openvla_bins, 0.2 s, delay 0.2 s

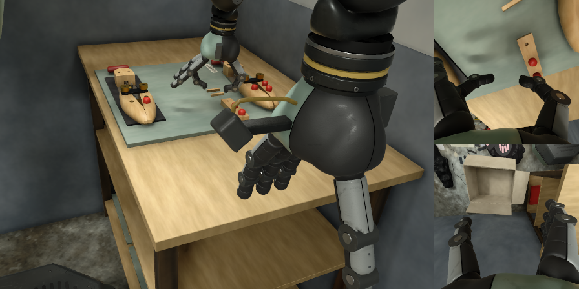R 81 77 355, -6 85 53, -41 -50 76, 126, tips 0 -75 145, 23 74 147, 0 74 147, -23 74 147. L -5 -137 956, -12 83 54, 99 15 -2, 40, tips 0 30 129, 23 -102 129, 0 -28 131, -23 -100 131. Base. Camera 467, 6 -85 -53

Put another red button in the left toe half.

128 128 128 128 128 128 255 128 128 128 128 128 128 128 128 128 128 128 128 137 133 132 129 133 131 81 128 128 128 128 128 128 128 128 128 128 128 128 128 128 128
